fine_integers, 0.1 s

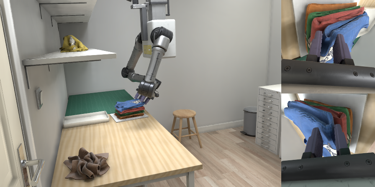R 169 -92 115, 64 7 -76, -76 -8 -64, 26. L 154 38 116, 63 6 -77, 77 8 63, 25. Base. Camera 611 1742 576, -24 -95 -22, -96 26 -6
16906,-9235,11507,-18927,17084,-6200,2575,15396,3757,11554,17394,19267,6887,2506,0,0,0

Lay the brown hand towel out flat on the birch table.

16710,-9199,11807,-18928,17095,-6201,3429,15197,3794,11853,17378,19254,6892,3411,0,25,0
